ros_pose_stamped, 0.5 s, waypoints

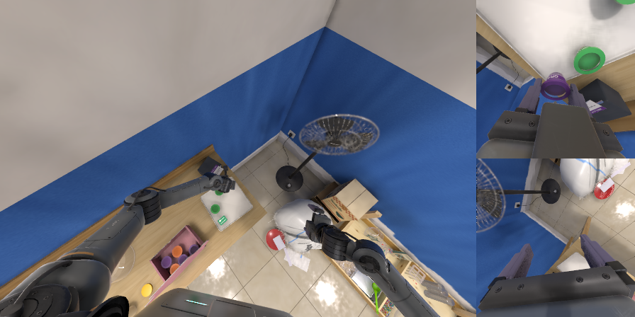R 318 -290 307, 42 0 -91, -91 0 -42, 94. L 463 114 83, 28 0 -96, -2 100 0, 54. Base. Head 10 66. Camera 219 10 1046, 40 7 -91, 18 -98 0
right_pose: {position: {x: 0.3178, y: -0.2903, z: 0.3068}, orientation: {x: -0.689, y: 0.691, z: -0.153, w: 0.155}}
right_gripper: {position: 0.0940}
left_pose: {position: {x: 0.4626, y: 0.1140, z: 0.0826}, orientation: {x: -0.008, y: 0.990, z: 0.001, w: 0.142}}
left_gripper: {position: 0.0538}
base: {forward: 0.0000, left: 0.0000, turn_left: 0.000}
head: {pan: 0.176, tilt: 1.151}

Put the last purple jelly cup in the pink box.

right_pose: {position: {x: 0.3173, y: -0.2899, z: 0.3069}, orientation: {x: -0.689, y: 0.691, z: -0.153, w: 0.154}}
left_pose: {position: {x: 0.3425, y: 0.1610, z: 0.1573}, orientation: {x: -0.038, y: 0.989, z: 0.004, w: 0.142}}
left_gripper: {position: 0.0507}
base: {forward: -0.0001, left: 0.0002, turn_left: 0.000}
head: {pan: 0.177, tilt: 1.151}
